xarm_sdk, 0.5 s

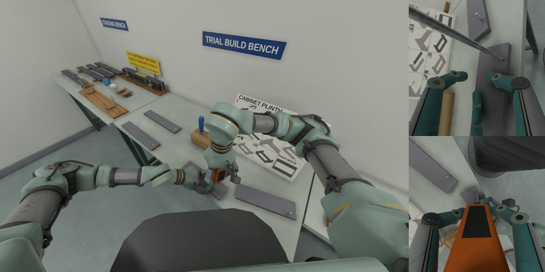R 349 -68 184, 0 0 -100, 21 98 0, 36, tips 0 -29 145, 27 14 145, -14 11 145. L 400 -55 39, 18 -80 -57, -91 10 -41, 40, tips 0 27 146, 24 -14 147, -25 -14 147. Base. Camera 105 -5 622, 70 -5 -71, -7 -100 0
right.set_servo_cartesian([348.7, -67.6, 183.7, 179.9, 0.2, 168.1])
right.set_gripper_position(215)
right.move_thumb(0.0, -28.7, 145.3)
right.move_index(27.3, 14.1, 145.4)
right.move_middle(-14.5, 11.5, 145.1)
left.set_servo_cartesian([400.5, -54.7, 39.2, -144.0, -45.2, -123.3])
left.set_gripper_position(238)
left.move_thumb(0.0, 27.2, 146.1)
left.move_index(24.2, -14.1, 146.7)
left.move_middle(-24.5, -14.5, 146.8)
base.move(0.0, 0.0, 0.0)

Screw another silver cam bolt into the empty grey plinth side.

right.set_servo_cartesian([349.3, -67.4, 179.0, 179.9, 0.2, 168.1])
right.set_gripper_position(127)
right.move_thumb(0.0, 3.5, 128.3)
right.move_index(-11.7, -11.0, 116.4)
right.move_middle(20.5, -7.5, 114.1)
left.set_servo_cartesian([400.0, -53.8, 30.1, -144.9, -44.8, -122.5])
left.set_gripper_position(298)
left.move_thumb(0.0, 38.8, 149.1)
left.move_index(24.6, -14.4, 147.0)
left.move_middle(-29.5, -13.5, 147.8)
